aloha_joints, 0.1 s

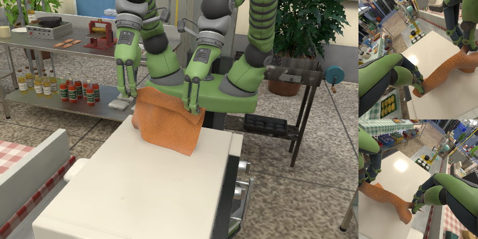R joints -22 37 -1 71 -32 51 27, 737 -69 404, -10 -1 -100, 99 8 -10, 1, tips 15 30 146, 24 45 145, 6 46 144. L joints -37 35 -27 79 -14 43 17, 721 94 381, -10 1 -100, -99 6 10, 1, tips 14 -29 146, 24 -45 145, 6 -46 144. Torso joints 501. Camera 1397 217 722, -85 -20 -48, -26 97 5
[-0.640, 0.618, -0.466, 1.383, -0.239, 0.746, 0.291, 0.01, 0.014, -0.029, 0.146, 0.024, -0.045, 0.145, 0.006, -0.046, 0.144, -0.393, 0.637, -0.024, 1.244, -0.557, 0.893, 0.469, 0.01, 0.015, 0.030, 0.146, 0.024, 0.045, 0.145, 0.006, 0.046, 0.144, 0.501]

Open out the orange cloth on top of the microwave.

[-0.692, 0.541, -0.479, 1.380, -0.265, 0.829, 0.301, 0.00, 0.016, -0.044, 0.145, 0.021, -0.036, 0.141, 0.006, -0.041, 0.142, -0.433, 0.561, -0.012, 1.244, -0.553, 0.981, 0.452, 0.00, 0.016, 0.043, 0.145, 0.021, 0.036, 0.140, 0.006, 0.041, 0.141, 0.501]
